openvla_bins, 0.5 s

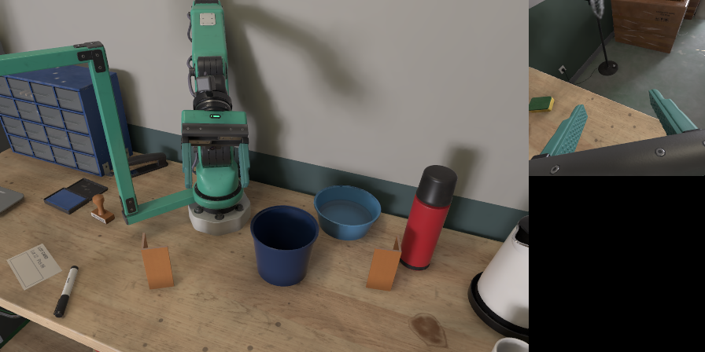R -78 6 643, 10 92 -38, -97 1 -23, 82. Camera 712, 1 -83 -55

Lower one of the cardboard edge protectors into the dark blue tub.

67 157 167 188 133 161 146
